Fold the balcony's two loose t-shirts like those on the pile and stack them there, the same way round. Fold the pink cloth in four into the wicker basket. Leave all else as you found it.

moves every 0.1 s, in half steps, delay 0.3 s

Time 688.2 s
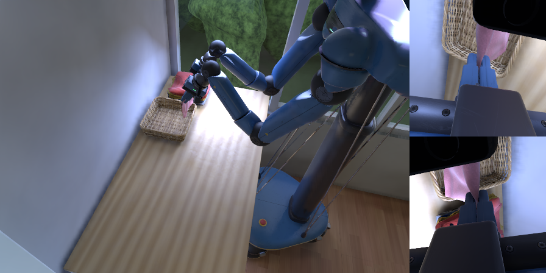C548 R483707511448585498416449517006e580701511 L478707487453585522584551483006e559699433

R453502500499504497500 L452502501499504497500
R453502504499504497500 L453504504499504497500
R453506508499502497500 L451506507499502497500
R450512512498502496500 L449510511499502497500
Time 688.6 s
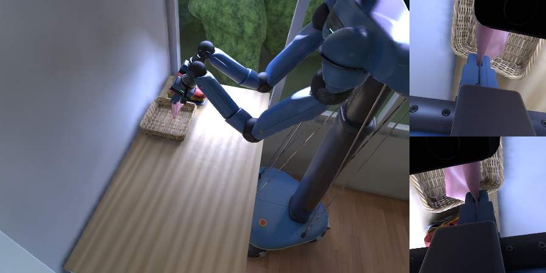C548 R472707510450587499415451520006e571695511 L466707487456587523585549480006e551695434

R450518512498500496500 L450518512500500496500
R452522513498500496500 L453524511500500496500
R461528509500500496500 L461528509498500496500
R472532507500500496500 L471532508498500496500
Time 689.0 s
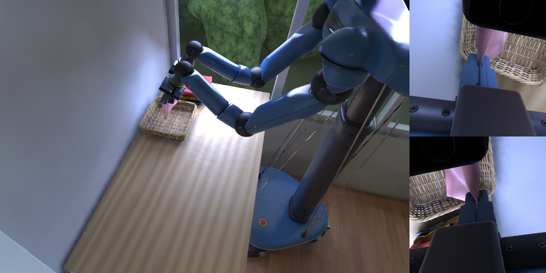C548 R461710513453588499414454521006e563689512 L455710489459588523586546479006e543689437

R478540505498500496500 L478538505500500496500
R482544506498500496500 L483544504500500496500
R491542504 L489542503
R494530501 L494532501
